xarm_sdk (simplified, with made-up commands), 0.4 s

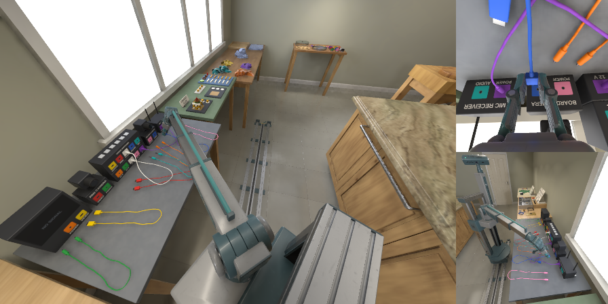R 961 -269 64, 45 20 -87, -41 91 0, 20. Base. Camera 7 109 805, 45 -52 -73, -76 -65 0
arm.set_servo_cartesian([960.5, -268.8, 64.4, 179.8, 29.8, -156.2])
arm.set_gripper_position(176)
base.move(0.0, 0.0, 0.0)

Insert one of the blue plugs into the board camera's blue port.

arm.set_servo_cartesian([993.9, -235.5, 57.2, 179.7, 30.0, -153.9])
arm.set_gripper_position(0)
base.move(0.1, 0.0, 0.0)
